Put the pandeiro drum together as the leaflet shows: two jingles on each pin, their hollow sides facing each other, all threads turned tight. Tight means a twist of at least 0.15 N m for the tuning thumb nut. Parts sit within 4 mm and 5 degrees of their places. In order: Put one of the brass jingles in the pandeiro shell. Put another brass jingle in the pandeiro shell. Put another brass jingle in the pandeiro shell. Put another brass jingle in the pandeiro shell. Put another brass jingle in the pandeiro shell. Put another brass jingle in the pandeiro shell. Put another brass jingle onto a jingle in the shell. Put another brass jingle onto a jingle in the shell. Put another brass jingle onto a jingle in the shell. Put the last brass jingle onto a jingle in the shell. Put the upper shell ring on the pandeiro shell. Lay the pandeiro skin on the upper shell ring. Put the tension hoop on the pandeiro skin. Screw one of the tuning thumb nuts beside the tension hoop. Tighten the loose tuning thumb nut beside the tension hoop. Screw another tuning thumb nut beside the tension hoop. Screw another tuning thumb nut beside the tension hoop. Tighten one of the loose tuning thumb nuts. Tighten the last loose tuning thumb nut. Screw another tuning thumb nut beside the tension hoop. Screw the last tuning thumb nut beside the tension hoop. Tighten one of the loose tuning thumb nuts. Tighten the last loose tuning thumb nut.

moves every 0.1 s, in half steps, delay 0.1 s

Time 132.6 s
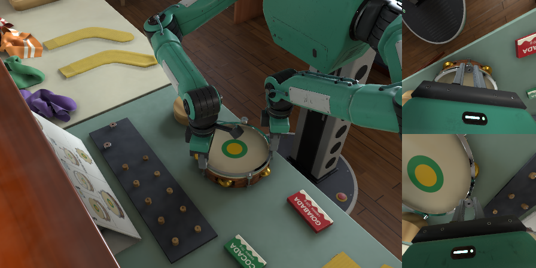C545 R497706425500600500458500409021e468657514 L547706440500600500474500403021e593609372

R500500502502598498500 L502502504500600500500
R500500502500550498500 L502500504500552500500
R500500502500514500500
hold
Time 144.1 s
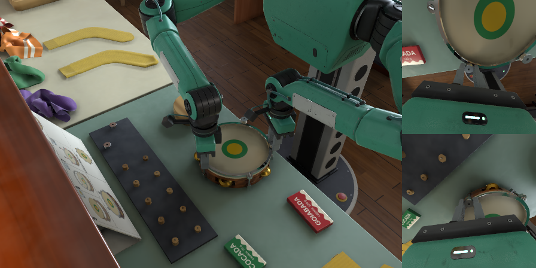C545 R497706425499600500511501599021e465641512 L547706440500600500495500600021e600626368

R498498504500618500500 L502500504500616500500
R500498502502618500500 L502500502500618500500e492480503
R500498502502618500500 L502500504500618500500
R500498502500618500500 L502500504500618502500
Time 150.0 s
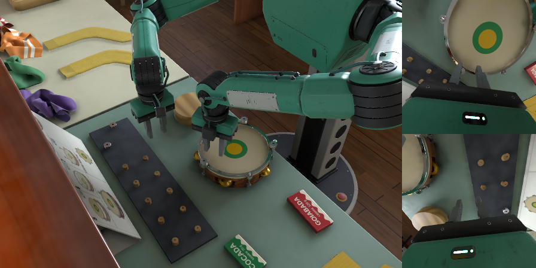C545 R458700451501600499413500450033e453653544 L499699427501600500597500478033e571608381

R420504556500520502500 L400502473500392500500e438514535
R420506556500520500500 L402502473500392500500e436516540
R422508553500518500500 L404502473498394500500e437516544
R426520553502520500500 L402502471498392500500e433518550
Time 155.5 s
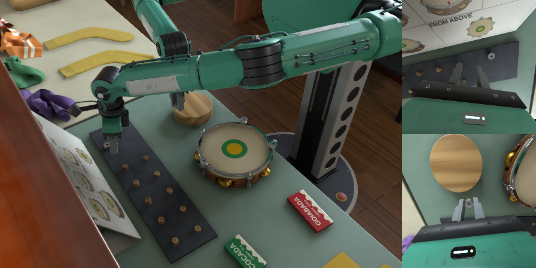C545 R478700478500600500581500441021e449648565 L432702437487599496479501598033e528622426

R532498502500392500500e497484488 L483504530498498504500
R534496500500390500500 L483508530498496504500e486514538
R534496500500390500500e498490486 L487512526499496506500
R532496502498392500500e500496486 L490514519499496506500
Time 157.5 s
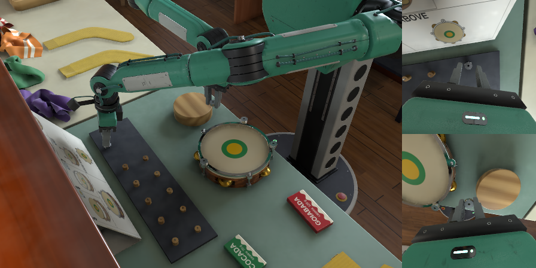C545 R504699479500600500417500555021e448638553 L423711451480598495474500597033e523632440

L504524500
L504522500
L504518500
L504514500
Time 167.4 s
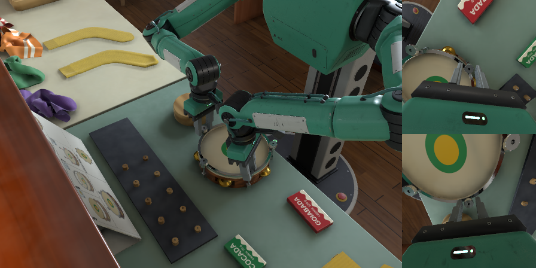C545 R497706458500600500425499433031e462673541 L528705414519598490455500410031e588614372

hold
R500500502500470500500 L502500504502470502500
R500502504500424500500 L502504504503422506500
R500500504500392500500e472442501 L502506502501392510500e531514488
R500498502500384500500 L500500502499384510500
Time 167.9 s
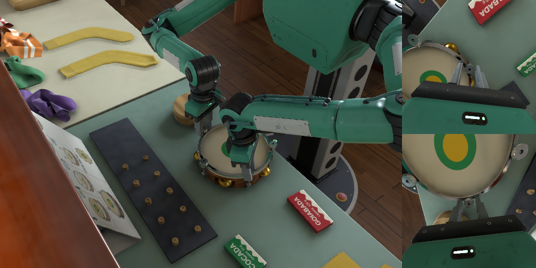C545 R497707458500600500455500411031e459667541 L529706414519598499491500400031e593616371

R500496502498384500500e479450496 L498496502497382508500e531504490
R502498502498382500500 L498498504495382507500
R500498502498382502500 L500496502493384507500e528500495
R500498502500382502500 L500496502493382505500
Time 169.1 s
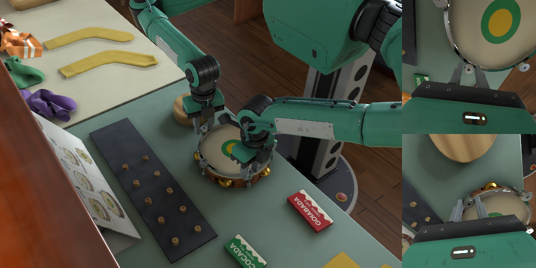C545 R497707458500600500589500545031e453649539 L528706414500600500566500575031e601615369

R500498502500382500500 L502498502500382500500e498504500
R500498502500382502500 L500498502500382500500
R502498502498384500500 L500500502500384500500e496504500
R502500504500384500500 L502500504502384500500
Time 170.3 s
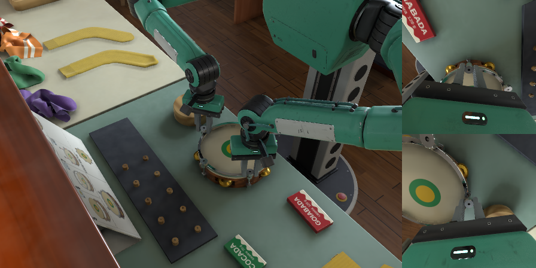C545 R497706458500600500405500531021e452639538 L528706414500600500400500493021e602617368

R500498502500530500500 L500498502500530500500
R500498502500576500490 L500498502500578500490e496498500
R500498502500608500500 L500498502500608502500
R500498502500618500500 L500498502500618502500e498494500
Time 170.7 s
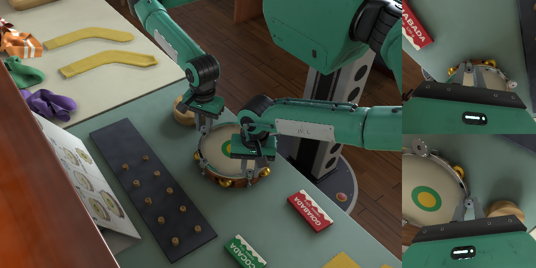C545 R497707458500600500422500563021e452641538 L528706414500600500404500529021e602617368

R500498502500618500500 L500498502500618502500
R500498502500618500500 L500498502500618502500e498496500
R502498504500618498500 L502498504500618502500
R502498504502616498500 L502498504500616502500e494496503
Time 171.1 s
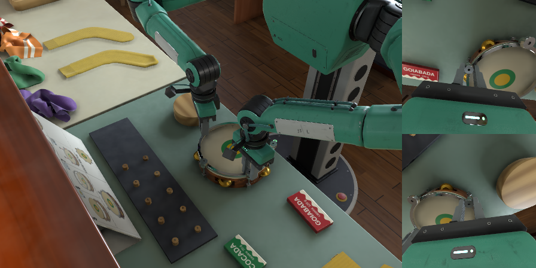C545 R497707458499600500488500599021e452644539 L528706414500600500452500588021e602616369

R500498502500618498500 L502498502500618502500
R500498502500616500500 L502498502500616500500
R500498502500618500500 L502498502500616500500e496498500
R500498502500618500500 L502498502498618500500
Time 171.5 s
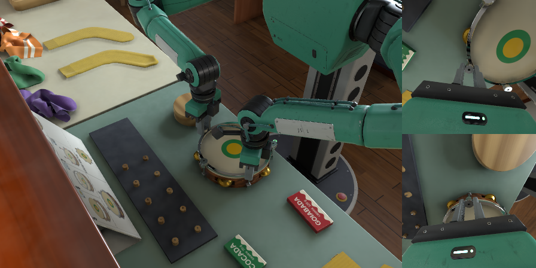C545 R497707458500600500575500566021e453649540 L528706414500600501545499589021e601615369

R500498504502618500500e504516500 L500498502498620500500e492494501
R500498504502616498500 L500498502500616502500
R500498502500616498500 L500498502500616502500e498496500
R500498502500618500500 L502498502498618502500
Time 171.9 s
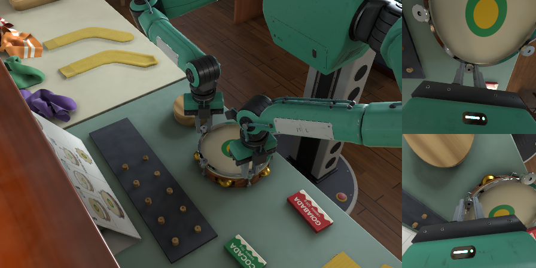C545 R497707458500600500599500484021e454653540 L528706414501600501598499522021e601615369

R500500502500618500500 L500498502498618502500e496496500
R500500502500618498500 L500500502500618502500
R500500504500616498500 L500500502500616502500e498496500
R500500504500616498500 L500500502500616502500
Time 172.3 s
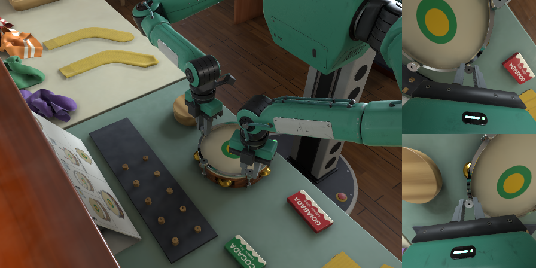C545 R497707458500600500560500420021e455657540 L528706414501600500585499448021e600614369

R500500502502618498500 L500500502500618502500e494498503
R500500502502618498500 L500500502500618502500
R502500502500616500500 L500500502500616502500
R502500502500616500500 L500500502500616502500e498498500
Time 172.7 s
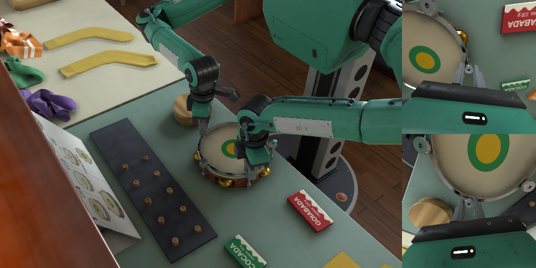C545 R497707458500600500477500403021e457664541 L528706414501600500515500401021e600613369

R502500502500588500500 L502500502500588502500
R500500502500542500500 L502500502500542500500
hold
hold
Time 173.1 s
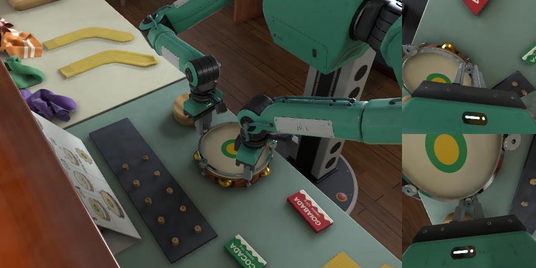C545 R497707458500600500425500434021e459668541 L528706414500600500455500411021e600613369

R500500502500498500510 L500500502500500500510
hold
hold
hold
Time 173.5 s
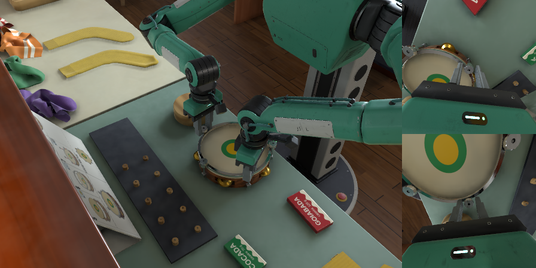C545 R497707458500600500425500433031e459668541 L528706414500600500455500411031e600613369

R502496504500490500500 L502496502498488500500
R502496502500448500500 L502496502500446500500
R502498502500404500500 L500498502500404500500e496502500
R500498502500386500500 L500498502500386498500
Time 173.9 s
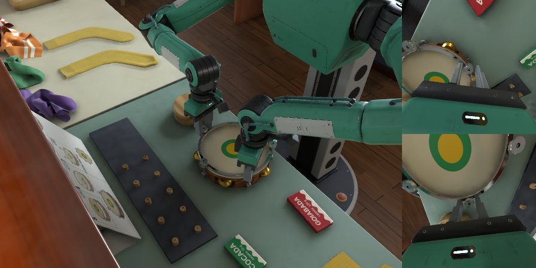C545 R497707458500600500445500416031e458665541 L528706414500600500480500402031e600613369

R500498502498384500500 L500498502500382498500e496502500
R500498502498384500500 L500498502500384500500
R500498502500382500500 L500498502500384500500e498504500
R500498504500382500500 L502498504500382500500
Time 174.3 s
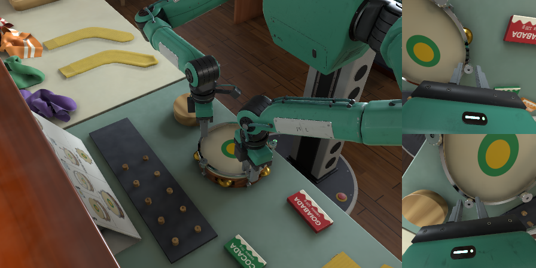C545 R497707458500600500528500404031e456659540 L528706414500600500562500422031e601614369

R502498502498382500500 L502498504500382498500e496502500
R500498502498384500500 L500498502500384498500
R500498502498384500500 L498498502500384500500
R500498502500382502500 L500498502500382500500e498504500
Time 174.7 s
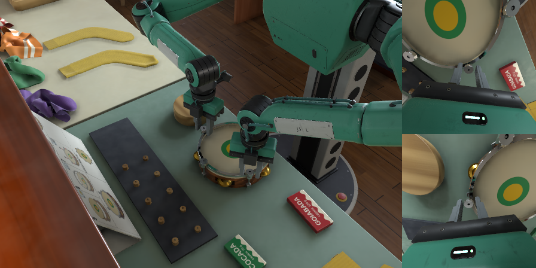C545 R497707458500600500592500460031e454654540 L528706414501600500600499498031e601615369

R502498502500384502500 L502498502500384498500
R502498502500384500500 L502498502500382498500e496502500
R500498502498382498500 L500498502500380500500
R500498502498384500500 L500496502500384500500e500500500
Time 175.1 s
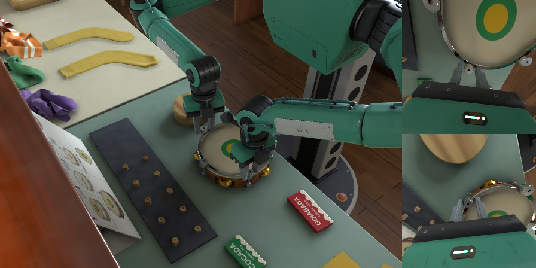C545 R497707458499600501594500535031e453650539 L528706414501600500573499568031e601615369

R500498504498382500500 L502498502500384500500
R502498504500380500500 L500498502500382498500
R500496502500382500500 L500498502500382498500e500506498
R500498500500384500500 L500498502500384500500
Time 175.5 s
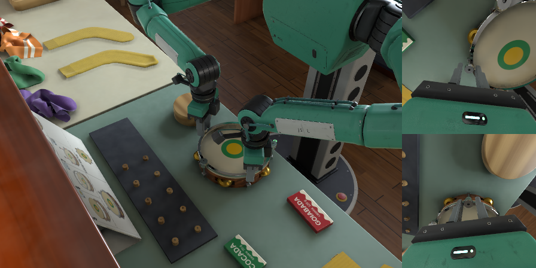C545 R497707458500600500522500597031e452644539 L528706414500600500485500599031e601616369

R500498502500384500500 L500498502500382500500e502502498
R502498502498384500500 L502498504502382500500
R502498502498384500500 L500498504500384500500e496502500
R500498504500384502500 L500498502500384500500
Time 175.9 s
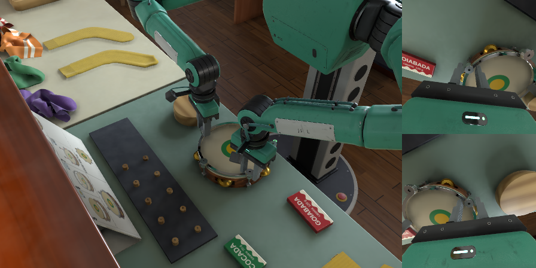C545 R497706458500600500449500586031e452642538 L528706414500600500420500560031e602617368

R500498502500394502483 L500498502500394500483
R500498502500436500500 L502498502500436500500
R500498502500476500500 L502498502500478500500e492496503
hold
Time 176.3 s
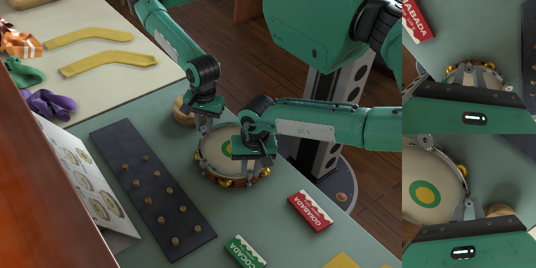C545 R497707458500600500405500531021e452639538 L528706414500600500400500493021e602617368

R502498502498512500500 L500498502500512500500
R502498502500554500491 L500498502500554500500
R502498502500596498500e500508502 L500498502500594500490
R500498502500614498500 L500498502500614500500
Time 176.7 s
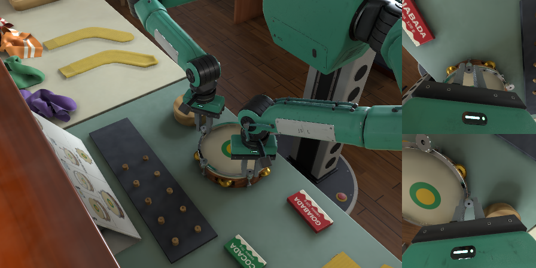C545 R497707458499600500411499546021e452640538 L528706414500600500400500510021e602617368

R500498502500616498500 L500498502500616502500e494494503
R500498502500616498500 L500498502500616502500
R500498502500618500500 L500498502500618502500
R500498502500618500500 L502498502500618502500e498498500
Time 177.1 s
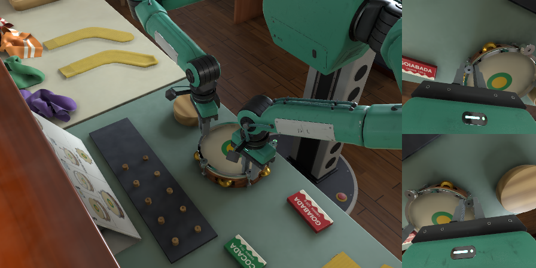C545 R497707458500600500487500599021e452643538 L528706414500600500451500587021e602617369

R500498502500618500500 L502498502500618502500
R500498504500618500500 L502498502500618502500e494494503
R500498504500618500500 L502498502500618502500
R500498504500618500500 L502498502498618500500
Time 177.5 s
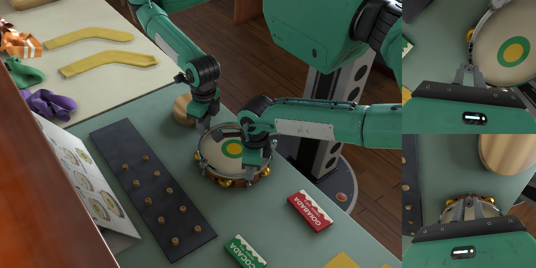C545 R497707458500600500559500581021e453646539 L528706414500600501525499597021e601615369

R500498502500616498500 L502498502498616500500e494496501
R500498504500618498500 L502498502498618500500
R500498504502620498500 L502498502498618502500e494496503
R500498504502618498500 L502498500498618502500
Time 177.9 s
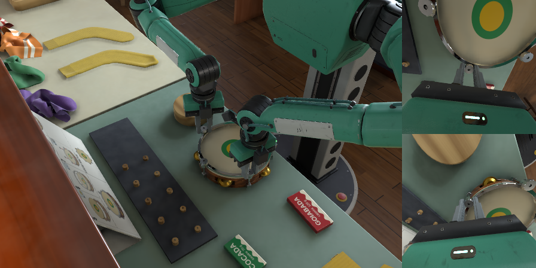C545 R497707458500600500600500506021e453651540 L528706414501600500591499542021e601615369

R500498502502618500500 L502498500498618502500e494496503
R500498502500616500500 L500498500498618502500
R500498504500616500500 L500498500500616502500
R500498504500618498500 L500500502500618500500e496498500
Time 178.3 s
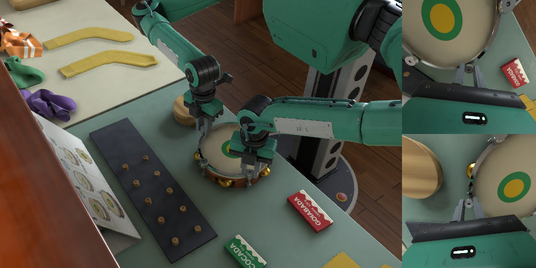C545 R497707458500600500568500427021e455656540 L528706414501600500591499458021e600614369

R500498502500618498500 L500500502500618502500
R500498502500616498500 L500500502500616502500e498496500
R500498502502618500500 L502500502500618502500
R500498502502618498500 L502500502500618502500e494496503
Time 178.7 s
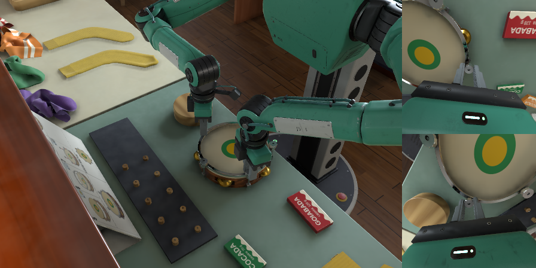C545 R497707458500600500477500403021e457664541 L528706414501600500516500401021e600613369

R502498502500606498500 L500500502500606502500
R502498502500564500500 L500500502500564500500
hold
hold
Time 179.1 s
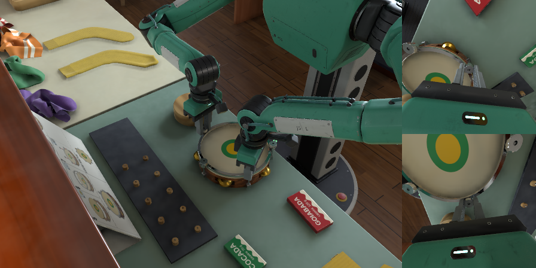C545 R497707458500600500426500433021e459668541 L528706414500600500457500410021e600613369

hold
hold
R502498502500500500510 L500500502500500500510
hold
hold
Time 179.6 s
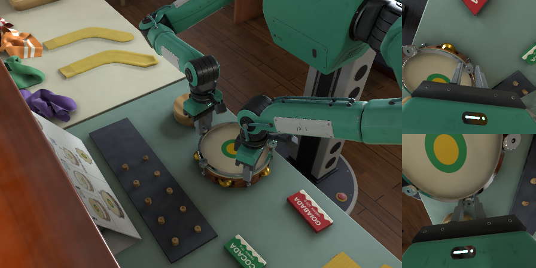C545 R497707458500600500425500434031e459668541 L528706414500600500455500411031e600613369

hold
R500498502500488500500 L502496502500488500500
R500498502500446500500 L502496502500446500500
R500498502500406500500 L500498502500404500500e498502500
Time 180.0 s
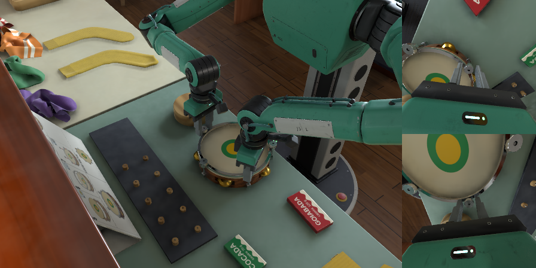C545 R497707458500600500438500422031e458667541 L528706414500600500471500404031e601613369

R500500502500388500500 L500498504500386500500
R500498502498384500500 L500498504500384498500
R500498504498382500500 L502498502500384498500e496502500
R500498504498382500500 L500498502500384500500
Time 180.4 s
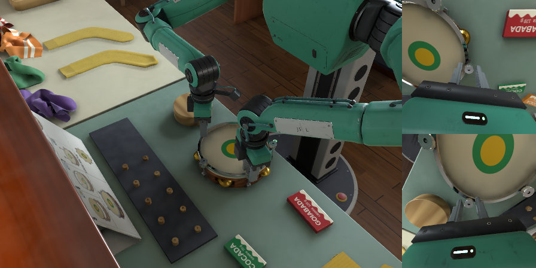C545 R497707458500600500507500400031e456662540 L528706414501600500544500410031e601614369

R500498502498382502500 L500496502498382500500
R500498502498384502500 L502498502500382498500e496502500
R500498502500384500500 L500498502500382498500
R500498502500382500500 L500498502500382500500
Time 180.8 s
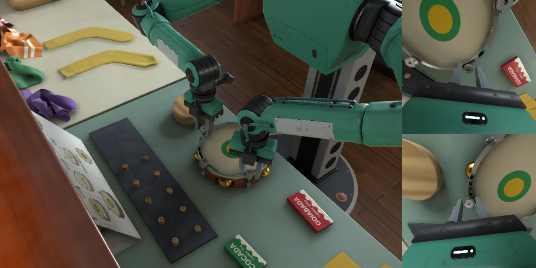C545 R497707458500600500587500450031e454654540 L528706414501600500599499487031e601614369

R500498502500382500500 L500498502500382500500e498504500
R502498502498382500500 L500498502500384500500
R502498502498382500500 L500498502500384498500e496502500
R500498502500384500500 L502498502500382498500
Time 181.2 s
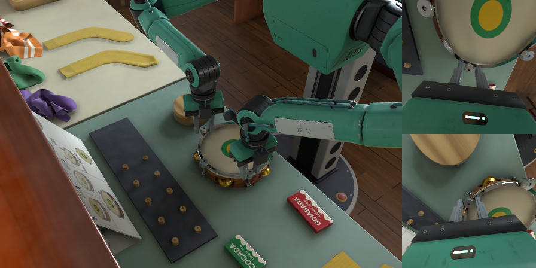C545 R497707458500600500597500525031e453650540 L528706414500600500581500559031e601615369

R500498502500382500500 L500498502500382500500e498504500
R502496502498382500500 L500498502500384500500
R502498504498382500500 L502498502500382500500e498504500
R500498502500382500500 L502498504502380500500
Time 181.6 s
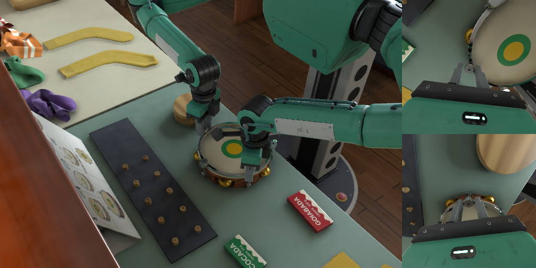C545 R497707458500600500543500590031e452646539 L528706414500600500507500600031e601616369

R500498502500384500500 L500498504502384500500e498504500
R500498502498382500500 L500498502500382498500
R500498502498384500500 L500496502500384498500e496502500
R500498502500382502500 L500498502500382500500
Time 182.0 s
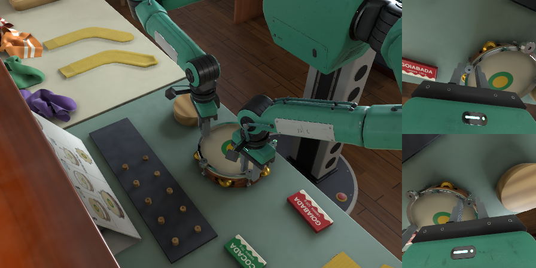C545 R497707458500600500449500586031e452641539 L528706414500600500421500561031e602616369

R500498502500382502500 L500498502500382500500e498504500
R502498502500394500483 L502498502500394500483
R500498502500438500500 L500498502500438500500
R500498502 L500498502500478500500
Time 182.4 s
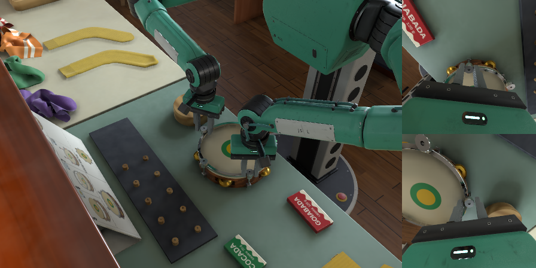C545 R497707458500600500406500534021e452639538 L528706414500600500400500497021e602617368

hold
R500498502500510500500 L500498502500512500500
R500498502500552500500 L500498502500554500490
R500498502500596500490 L500498502500596502500e494494503
